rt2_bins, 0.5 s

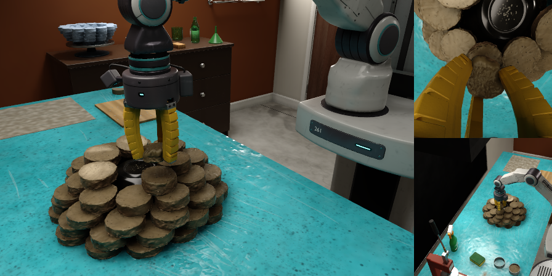R 563 -62 948, -1 0 -100, -74 -67 1, 41. Camera 799 413 1218, -53 -73 -42, -81 59 0

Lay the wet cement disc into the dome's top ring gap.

0 167 108 117 128 130 135 156
